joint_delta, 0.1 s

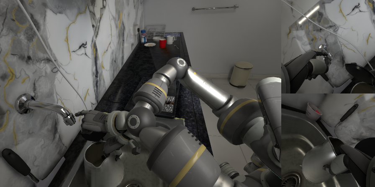R joints 11 136 37 104 84 -54 70, 801 -266 53, 2 -2 -100, 97 -25 2, 0, tips 12 32 104, 15 44 104, 2 42 105, -11 43 103, -23 56 91. L joints 162 -9 -85 55 -114 42 -137, 847 -271 240, 45 -36 -82, -64 52 -57, 0, tips 28 -65 79, 26 -101 98, 4 -34 54, -8 -32 49, -18 -31 46. Torso joints 29. Camera 790 103 588, -26 -79 -56, -93 35 -7

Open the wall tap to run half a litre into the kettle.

R502501499503492499506501t501529484i502486493m502493497r501495498l501499500 L498474499473499497500500t500500500i498508504m500500500r500501500l501500500
